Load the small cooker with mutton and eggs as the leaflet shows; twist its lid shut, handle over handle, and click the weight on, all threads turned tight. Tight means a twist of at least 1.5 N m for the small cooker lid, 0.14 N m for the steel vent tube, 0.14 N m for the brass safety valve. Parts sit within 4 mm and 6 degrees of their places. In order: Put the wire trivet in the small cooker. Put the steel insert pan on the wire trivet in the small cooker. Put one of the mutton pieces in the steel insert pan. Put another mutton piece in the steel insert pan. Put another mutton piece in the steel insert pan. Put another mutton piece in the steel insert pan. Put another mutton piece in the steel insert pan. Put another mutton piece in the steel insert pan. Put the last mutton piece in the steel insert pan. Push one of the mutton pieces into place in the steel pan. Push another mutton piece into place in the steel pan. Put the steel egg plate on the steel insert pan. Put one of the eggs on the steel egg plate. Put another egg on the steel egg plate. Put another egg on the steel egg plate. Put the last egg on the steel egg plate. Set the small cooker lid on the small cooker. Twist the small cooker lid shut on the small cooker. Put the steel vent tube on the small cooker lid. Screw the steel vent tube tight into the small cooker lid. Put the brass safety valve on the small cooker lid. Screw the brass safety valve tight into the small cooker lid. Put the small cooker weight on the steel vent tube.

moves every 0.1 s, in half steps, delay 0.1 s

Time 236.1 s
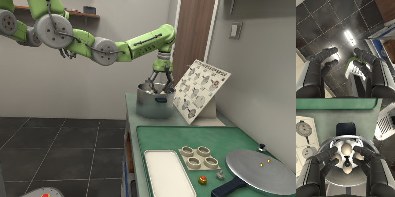C520 R525567475500600502401500485043t518470647i518529647m482529647r482471647e462525433 L372558586508598519591500459040t518528647i518472646m482472646r482528646e354526503

R566486410498532501500
R570508405496540502500
R562520412497544499500
R546540427497544499500
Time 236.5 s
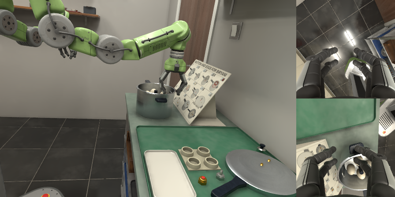C520 R538567457500600501401499511046t518469647i518531647m482531647r482469646e470523427 L373558585508598519591500459040t518528647i518472646m482472646r482528646e354526503

R529556442497538499500
R515556459497528499500
R507542470499518498500
R502520483
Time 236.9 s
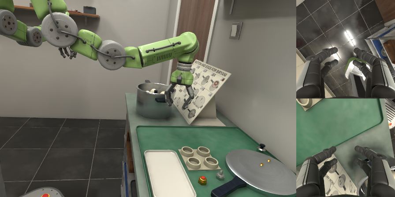C520 R543577448500600500405500532046t518469647i518531647m482531647r482469646e471528423 L373558585508598519591500459040t518528647i518472646m482472646r482528646e354526503

R500508491
hold
R497498499
hold
hold
